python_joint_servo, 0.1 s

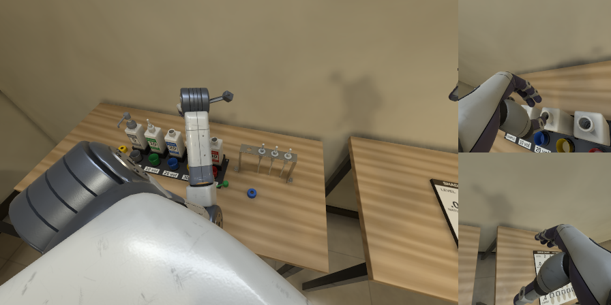R joints 104 18 -75 82 -113 94 -120, 624 -25 574, 0 0 -100, 100 0 0, 96, tips 15 -12 123, 21 106 124, 4 106 125, -13 107 122, -28 104 102. L joints 16 -3 40 121 -27 -91 11, 411 514 255, 2 7 -100, -42 -90 -7, 25, tips 15 -27 124, 23 -67 126, 6 -67 125, -10 -40 66, -22 -39 60. Torso joints 850. Base. Head 44 52. Camera 103 52 775, 44 42 -79, 69 -72 0
right.servo_j([1.810, 0.309, -1.312, 1.429, -1.972, 1.636, -2.086])
right.gripper.move(0.096)
right.move_thumb(0.015, -0.012, 0.123)
right.move_index(0.021, 0.106, 0.124)
right.move_middle(0.004, 0.106, 0.125)
right.move_ring(-0.013, 0.107, 0.122)
right.move_little(-0.028, 0.104, 0.102)
left.servo_j([0.283, -0.045, 0.703, 2.112, -0.465, -1.584, 0.195])
left.gripper.move(0.025)
left.move_thumb(0.015, -0.027, 0.124)
left.move_index(0.023, -0.067, 0.126)
left.move_middle(0.006, -0.067, 0.125)
left.move_ring(-0.010, -0.040, 0.066)
left.move_little(-0.022, -0.039, 0.060)
torso.move(0.850)
base.move(0.000, 0.000, 0.000)
head.move(0.767, 0.911)

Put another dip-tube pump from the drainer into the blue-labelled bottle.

right.servo_j([1.810, 0.309, -1.311, 1.427, -1.972, 1.635, -2.087])
left.servo_j([0.212, 0.005, 0.461, 2.110, -0.477, -1.665, 0.412])
left.move_little(-0.021, -0.039, 0.059)
